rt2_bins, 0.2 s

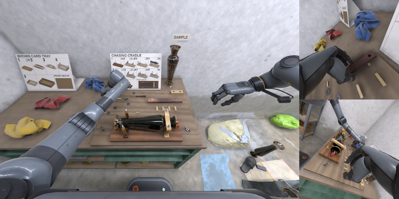R 462 -353 222, 5 23 -97, 17 96 24, 30, tips 17 24 123, 26 70 125, 6 70 125, -13 40 66. L 681 309 44, 0 -2 -100, 0 -100 2, 37, tips 17 -20 124, 26 -74 125, 6 -73 125, -13 -40 66. Base. Head 0 47. Camera 130 0 601, 68 0 -73, 0 -100 0

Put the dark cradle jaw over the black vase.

0 128 128 128 128 128 128 174 128 128 128 128 128 128 128 128 128 128 128 128 128 128 123 128 128 128 156 128 128 128 128 128 128 128 128 128 128 128 128 128 128 128 128 128
